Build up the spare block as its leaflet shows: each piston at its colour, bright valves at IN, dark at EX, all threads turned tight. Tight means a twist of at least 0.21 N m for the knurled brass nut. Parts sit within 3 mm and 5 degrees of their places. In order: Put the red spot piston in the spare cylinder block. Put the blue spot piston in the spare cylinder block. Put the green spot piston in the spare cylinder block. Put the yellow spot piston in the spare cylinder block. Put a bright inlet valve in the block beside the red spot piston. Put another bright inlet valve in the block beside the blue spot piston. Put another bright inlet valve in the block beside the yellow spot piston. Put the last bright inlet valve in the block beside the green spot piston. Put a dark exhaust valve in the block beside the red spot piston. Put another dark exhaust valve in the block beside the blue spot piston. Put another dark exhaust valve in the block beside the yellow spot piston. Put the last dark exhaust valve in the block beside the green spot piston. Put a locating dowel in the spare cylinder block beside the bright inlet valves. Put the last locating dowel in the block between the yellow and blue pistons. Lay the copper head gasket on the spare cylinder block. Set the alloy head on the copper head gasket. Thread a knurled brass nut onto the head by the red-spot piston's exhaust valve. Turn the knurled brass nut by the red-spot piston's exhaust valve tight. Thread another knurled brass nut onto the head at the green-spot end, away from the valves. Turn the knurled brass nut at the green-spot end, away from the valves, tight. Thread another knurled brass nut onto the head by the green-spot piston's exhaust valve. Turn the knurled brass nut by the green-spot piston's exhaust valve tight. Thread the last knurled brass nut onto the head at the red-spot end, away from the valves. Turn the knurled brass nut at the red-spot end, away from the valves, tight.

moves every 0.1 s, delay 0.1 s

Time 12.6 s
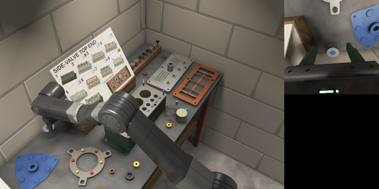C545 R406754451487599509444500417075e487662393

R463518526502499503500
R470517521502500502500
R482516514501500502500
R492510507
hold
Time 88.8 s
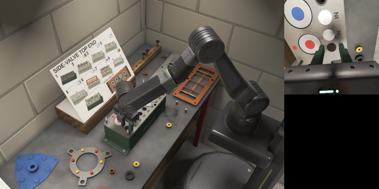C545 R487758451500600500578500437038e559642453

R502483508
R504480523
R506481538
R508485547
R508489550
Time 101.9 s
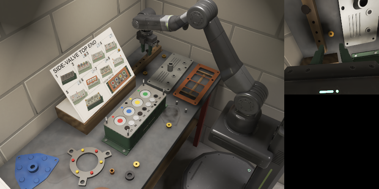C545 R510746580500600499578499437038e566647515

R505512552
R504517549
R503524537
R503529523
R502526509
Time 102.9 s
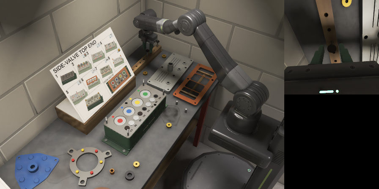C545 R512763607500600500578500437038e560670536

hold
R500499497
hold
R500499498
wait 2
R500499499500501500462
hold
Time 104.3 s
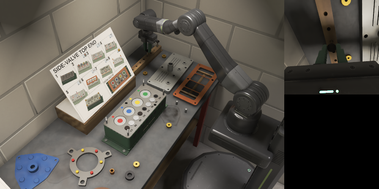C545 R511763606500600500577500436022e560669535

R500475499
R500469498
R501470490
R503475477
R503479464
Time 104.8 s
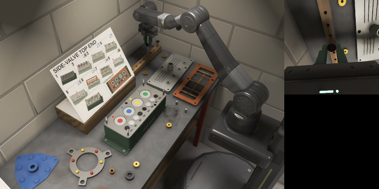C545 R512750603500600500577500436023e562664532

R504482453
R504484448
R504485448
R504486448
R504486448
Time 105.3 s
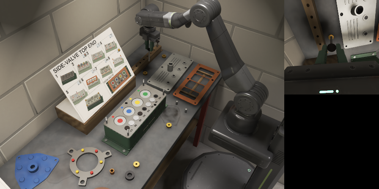C545 R514741578500600500577500436023e569645516

R503486448
R503487448
R501488447
R500489447
R499490447
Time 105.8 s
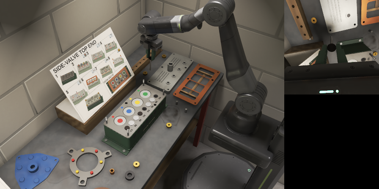C545 R515734549500600500577500436023e577633498

R498491447
R496493447
R495494448
R494495448
R494496447
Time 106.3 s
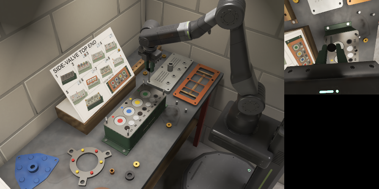C545 R512731520500600500577500436023e583626483

R493496447
R492497447
R493500449
R493504451
R494508460
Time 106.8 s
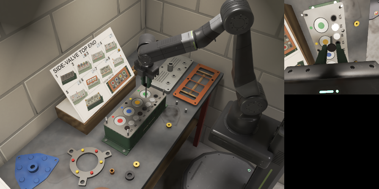C545 R508730491500600500577500436023e586625473

R497513476
R500511490
R500505497
hold
hold
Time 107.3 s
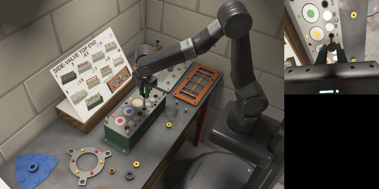C545 R506735481500600500577500436023e583626468

hold
hold
R502499501
R502499502
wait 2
R502500500
hold
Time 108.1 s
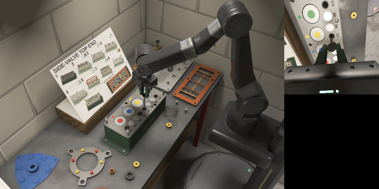C545 R507735482500600500577500436023e583626468

R501500500
R501506500
R501514500
R501519500
R502522500
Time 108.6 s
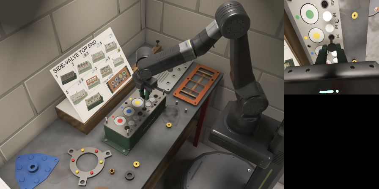C545 R507739481500600500577500436023e582626468

R502524500
R501523501500500501500
R501523501
R501522500
R501520500
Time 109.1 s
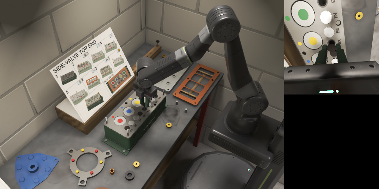C545 R507753482500600500577500436023e574630468

R501515500
R501508500
hold
hold
hold
R501499501500500500515
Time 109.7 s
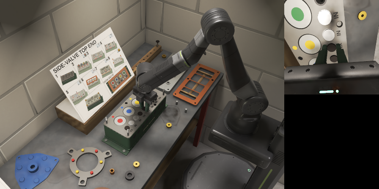C545 R507758481500600500577500436023e570633468

hold
hold
hold
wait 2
R502494500
R502485501
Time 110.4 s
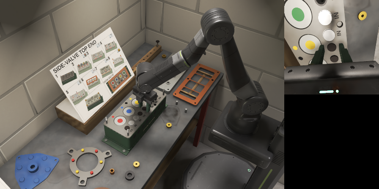C545 R507758482500600500577500436038e570633468

R502475509500501500500
R504469521500504500500
R506471533500507500500
R508479544500508500500
R509487550500509500500
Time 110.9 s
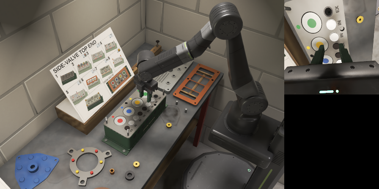C545 R508746490500600500573500432038e578628472

R509493552500510500500
R508498552500510500500
R509502552501510500500
R509503552501509500500
R509503552501509500500
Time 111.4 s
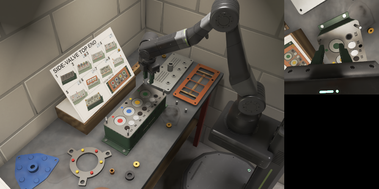C545 R512743518500600500559500420038e578629484

R509504552500510500500
R509504552500510500500
R508504552501509500500
R508504551501509500500
R509504551501510500500
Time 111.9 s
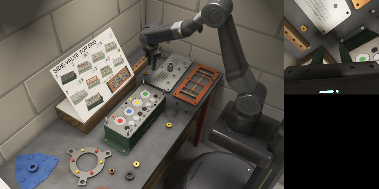C545 R516745548500600500544500410038e575634498

R509504552501510500500
R509504551500510500500
R508504551500510500500
R508504551501509500500
R508504552501509500500
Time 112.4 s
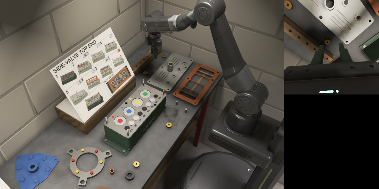C545 R521748576500600499526499403038e572643514

R509503551500510500500
R509504551500510500500
R508504551501509500500
R508504551501509500500
R508506550501509500500
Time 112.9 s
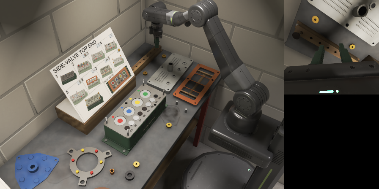C545 R525750606500600500508500400038e570657532

R508509550501509500500
R507514542501507500500
R505519530500504501500
R502521516
R501519506
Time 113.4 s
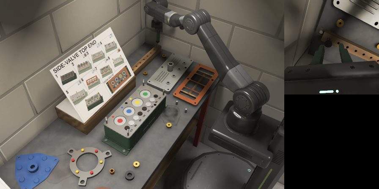C545 R528757630500600499495499400038e568678549

R500513500501500500500
hold
R500500498
hold
hold
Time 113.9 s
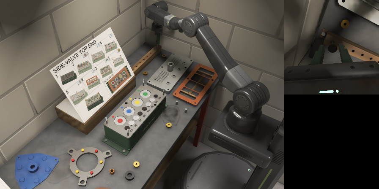C545 R529764632500600500494500400038e568682551

hold
R500499498
R499499497
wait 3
R500499498500500500463
hold
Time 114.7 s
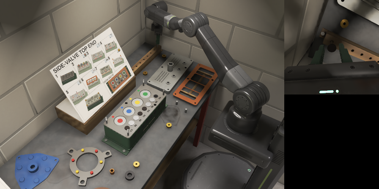C545 R528764631500600500494500400038e568682550

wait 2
R501499499
hold
R501495499
R500486499
R500477498
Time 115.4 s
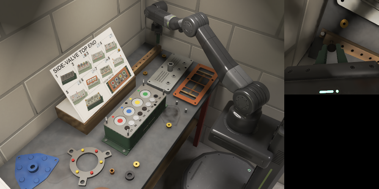C545 R528763631500600500494500400023e568681550

R500470498
R500469492
R500476478
R498482464
R498486453
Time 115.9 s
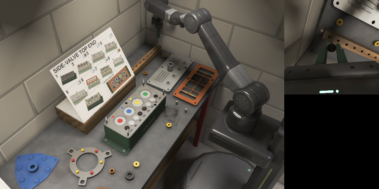C545 R528750627500600500494500400023e569672546

R497489447
R497490446
R497490446
R498491445
R498491445
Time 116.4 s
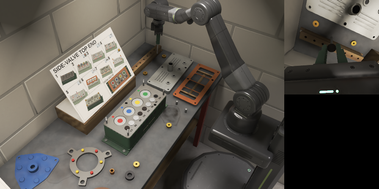C545 R526744600500600500494500400023e573650527

R497490446
R497490446
R497491446
R498491447
R498490447
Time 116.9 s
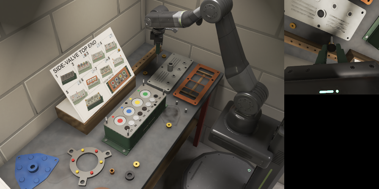C545 R525739570500600500494500400023e578636508

R498490446
R497491446
R497491447
R498491447
R498491446
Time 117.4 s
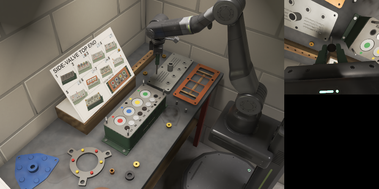C545 R523735541500600500494500400023e585627491

R498491446
R498493448
R498497450
R498503456
R499509471
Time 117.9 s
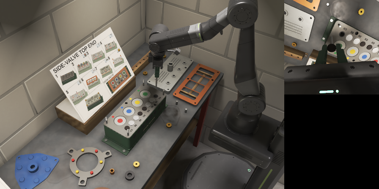C545 R522731512500600501494501400023e593622478

R500511486
R500506495
hold
hold
hold
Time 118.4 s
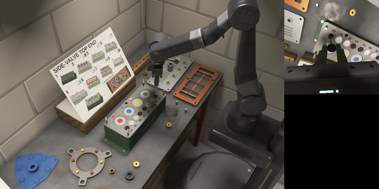C545 R521735503500600500494500400023e592622476

hold
hold
R502500501
R502500502
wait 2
R501507500
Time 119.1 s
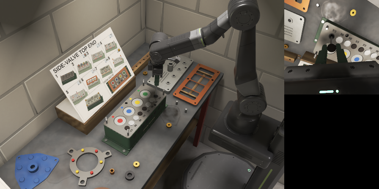C545 R522735504500600500494500400023e592622476

R501515500
R501520500
R501522500
R501523500
R501523500
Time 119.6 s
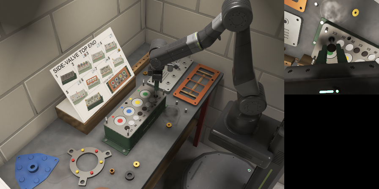C545 R522745504500600500494500400023e587624477

R501523500
R501523500
R501520500
R501515500
R501508500
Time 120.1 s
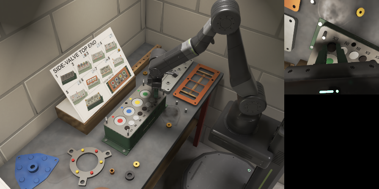C545 R522757504500600500494500400023e578628478

hold
hold
R501502500501500500513
hold
hold
hold
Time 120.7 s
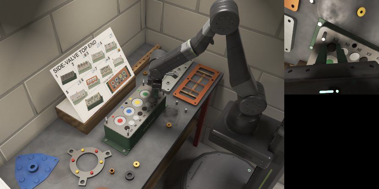C545 R522758504499600500494500400023e577629478

hold
hold
R501497500
R501488500
R505475501
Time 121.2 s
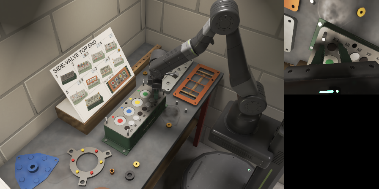C545 R522757504500600500494500400036e577629478

R512465503500499500500
R522467507500498500500
R533479512500497499500
R540495515500497499500
R543509516500497500500
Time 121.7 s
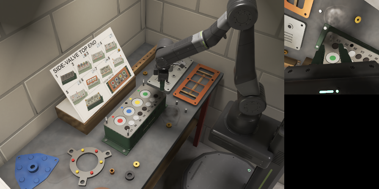C545 R531743507500600500497500400036e593622477

R540523514500497500500
R533535511500498500500
R523543508500498500500
R514545505500497500500
R508540502
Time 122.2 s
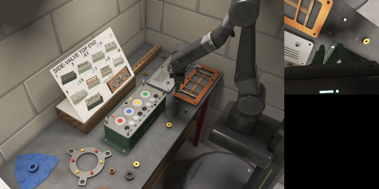C545 R549758514499600500502500400036e592623482

R504529501501499500500
R501517500
hold
hold
R501499500
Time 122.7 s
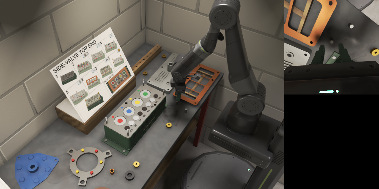C545 R551772515500600500504500400036e580629487

hold
R501503500500500500493
R501508499
R501514499
R501518500
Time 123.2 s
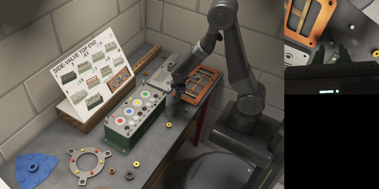C545 R552774514500600500504500400034e578630488

R501518500
R501515500
R501509500
R500503500500500500500
hold
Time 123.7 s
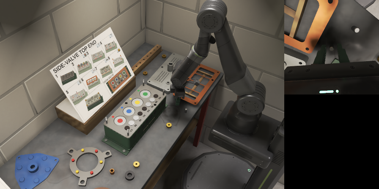C545 R552782515500600500504500400029e570635491

hold
hold
R501499500500500500472
hold
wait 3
R501500499
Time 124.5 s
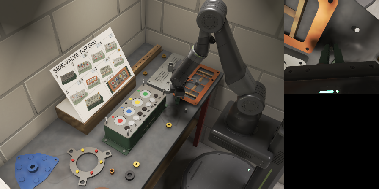C545 R552782515500600500504500400011e569635491

hold
hold
R500495500
R500486499
R497475494
R493465486
